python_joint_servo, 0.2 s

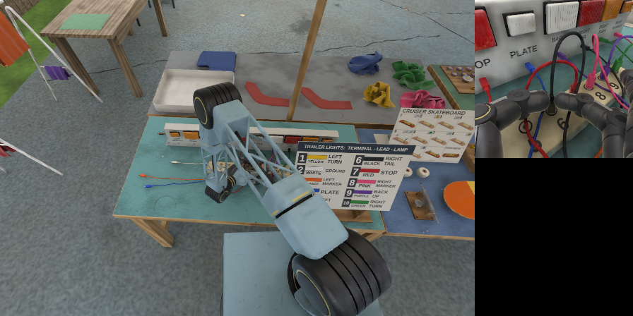R joints -29 81 7 109 71 -82 98, 633 102 909, 70 -64 -30, -68 -73 -2, 4, tips 0 -17 159, 30 95 177, 0 10 161, -30 95 176. Torso joints 772. Base. Head -2 57. Camera 9 201 1910, 55 -2 -83, -3 -100 0
arm.servo_j([-0.500, 1.406, 0.129, 1.899, 1.244, -1.432, 1.712])
arm.gripper.move(0.004)
arm.move_thumb(0.000, -0.017, 0.159)
arm.move_index(0.030, 0.095, 0.177)
arm.move_middle(0.000, 0.010, 0.161)
arm.move_ring(-0.030, 0.095, 0.176)
torso.move(0.772)
base.move(0.000, 0.000, 0.000)
head.move(-0.027, 0.988)

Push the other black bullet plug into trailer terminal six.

arm.servo_j([-0.499, 1.414, 0.126, 1.892, 1.240, -1.429, 1.712])
arm.gripper.move(0.000)
arm.move_thumb(0.000, -0.007, 0.153)
arm.move_index(0.030, 0.094, 0.177)
arm.move_middle(0.000, -0.007, 0.151)
arm.move_ring(-0.030, 0.094, 0.177)
head.move(-0.029, 0.987)
